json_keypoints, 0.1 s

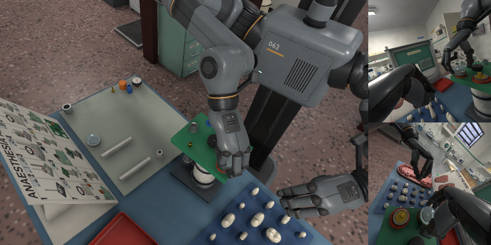R 536 28 244, 0 -1 -100, 56 83 -1, 52, tips 17 12 124, 27 81 125, 6 81 124, -13 40 67. L 529 177 236, 23 -53 -82, -84 32 -44, 0, tips 15 -38 123, 24 -49 124, 6 -50 124, -13 -51 121. Base. Camera 849 101 723, -53 -35 -77, -62 78 7
{"right": {"points": [535.9, 29.2, 363.9, 515.6, -2.0, 244.3, 556.0, 58.1, 243.6], "thumb": [17.3, 12.1, 123.7], "index": [26.6, 80.9, 124.8], "middle": [5.6, 81.1, 124.0], "ring": [-13.1, 40.2, 66.7]}, "left": {"points": [501.7, 240.5, 333.8, 520.6, 180.5, 231.1, 537.5, 174.2, 239.9], "thumb": [15.4, -38.1, 122.7], "index": [23.6, -48.7, 124.3], "middle": [5.6, -50.1, 124.0], "ring": [-13.0, -51.5, 121.0]}, "base": [0.0, 0.0, 0.000]}

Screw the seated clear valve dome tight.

{"right": {"points": [537.0, 28.6, 364.8, 530.0, -7.3, 244.9, 543.8, 64.2, 244.7], "thumb": [17.0, 11.8, 123.7], "index": [27.1, 81.8, 124.8], "ring": [-13.1, 39.9, 66.7]}, "left": {"points": [501.9, 240.6, 333.7, 520.8, 180.6, 231.0, 537.7, 174.3, 239.8], "thumb": [15.8, -41.2, 122.4], "index": [23.6, -51.6, 124.3], "middle": [5.6, -49.9, 123.3], "ring": [-13.5, -52.1, 121.1]}}
